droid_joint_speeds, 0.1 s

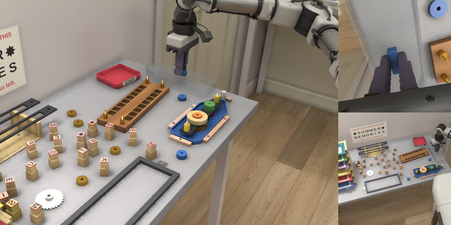R joints 47 98 -82 95 -81 97 -141, 768 11 49, 0 0 -100, -19 98 0, 13. Torso joints 486. Camera 60 888 602, 55 -65 -53, -74 -67 5

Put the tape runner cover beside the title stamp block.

[0.01, -0.02, -0.03, 0.02, -0.02, -0.03, 0.01, 0.92, 0.000]
